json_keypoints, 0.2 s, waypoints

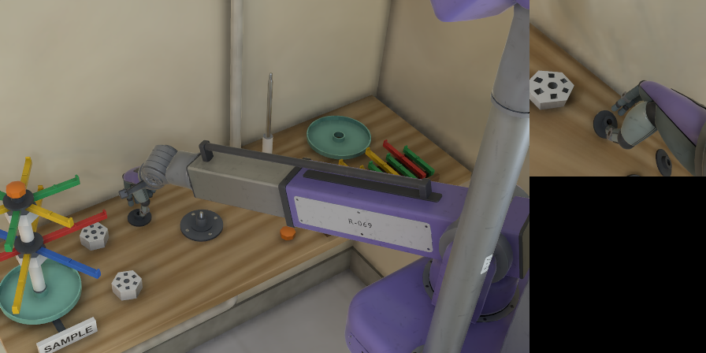R 761 285 39, 0 0 -100, 100 0 0, 29, tips 15 26 122, 24 70 123, 6 70 123, -9 31 78, -18 32 70. Base. Camera -457 808 1297, 61 -44 -66, -56 -83 3
{"arm": {"points": [761.3, 285.2, 159.4, 736.8, 285.3, 39.4, 785.8, 285.3, 39.4], "thumb": [15.3, 25.7, 121.8], "index": [23.7, 69.6, 123.1], "middle": [6.5, 69.8, 122.6], "ring": [-9.1, 31.4, 78.4], "little": [-18.3, 32.0, 70.5]}, "base": [0.0, 0.0, 0.000]}

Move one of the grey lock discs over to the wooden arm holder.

{"arm": {"points": [761.8, 284.9, 150.0, 737.3, 285.1, 30.0, 786.4, 285.1, 30.0], "thumb": [15.3, 25.4, 121.9], "index": [23.7, 69.8, 123.1], "middle": [6.4, 70.0, 122.6], "ring": [-9.3, 31.3, 77.9], "little": [-17.7, 32.2, 71.0]}, "base": [0.1, 0.2, 0.000]}
